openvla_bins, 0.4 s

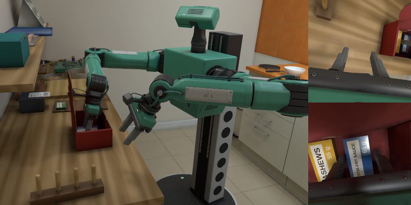R -293 114 1169, -27 93 24, -35 -33 88, 64. L -94 106 888, -57 72 40, -31 -64 70, 49. Base. Camera 538, 4 -94 -34

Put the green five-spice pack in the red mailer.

134 81 117 127 130 129 149 128 128 128 128 128 128 114 128 128 128
